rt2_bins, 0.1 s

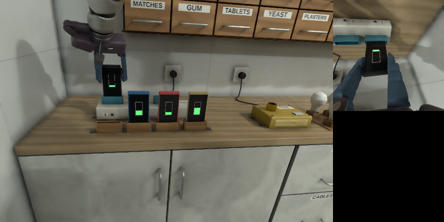R 887 -27 1032, 50 -28 -82, 52 85 3, 74. Camera 264 410 1206, 54 -75 -38, -80 -60 5

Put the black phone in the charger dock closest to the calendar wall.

0 128 128 126 128 128 128 127
